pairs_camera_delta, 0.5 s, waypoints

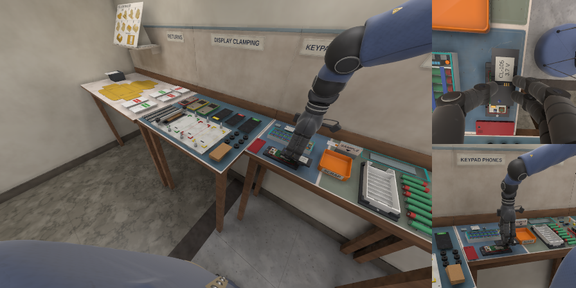R 315 30 577, -1 77 64, -64 49 -60, 23, tips 0 -22 176, 15 24 178, -15 24 178. Camera 471, 0 -76 -65

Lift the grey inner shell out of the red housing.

position x=+55 y=+60 z=-38 rotation rx=-0.6 ry=+0.0 rz=+0.0 grip=-15 thumb thumb_x=+0 thumb_y=+39 thumb_z=-22 index index_x=+0 index_y=-33 index_z=-15 middle middle_x=+0 middle_y=-33 middle_z=-15
